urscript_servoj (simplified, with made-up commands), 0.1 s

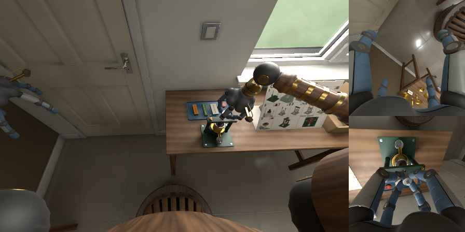R joints 77 75 -99 130 77 -80 8, 516 -283 210, 6 22 -97, 71 68 20, 22, tips 0 -21 178, 21 0 178, 0 21 178, -20 -1 179. L joints -90 -66 109 111 73 -115 103, 500 609 315, 0 0 -100, 0 -100 0, 195, tips 0 110 179, 110 0 179, 0 -110 179, -110 0 179. Torso joints 384. Base. Camera 105 -2 854, 54 -3 -84, -5 -100 0
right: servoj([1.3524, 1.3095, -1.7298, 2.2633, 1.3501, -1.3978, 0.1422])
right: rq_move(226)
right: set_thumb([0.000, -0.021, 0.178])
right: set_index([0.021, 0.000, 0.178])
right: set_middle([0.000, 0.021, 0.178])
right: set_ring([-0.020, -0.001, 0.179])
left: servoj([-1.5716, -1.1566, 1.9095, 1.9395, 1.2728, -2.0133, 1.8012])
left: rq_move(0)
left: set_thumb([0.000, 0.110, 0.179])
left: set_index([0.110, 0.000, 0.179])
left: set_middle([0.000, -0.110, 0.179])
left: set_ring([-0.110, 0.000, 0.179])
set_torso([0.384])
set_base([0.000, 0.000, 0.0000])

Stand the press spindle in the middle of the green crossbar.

right: servoj([1.3556, 1.3053, -1.7365, 2.2627, 1.3429, -1.3952, 0.1399])
right: rq_move(245)
right: set_thumb([0.000, -0.011, 0.173])
right: set_index([0.005, 0.000, 0.170])
right: set_middle([0.000, 0.006, 0.170])
right: set_ring([-0.001, 0.000, 0.168])
set_base([0.000, 0.000, 0.0001])
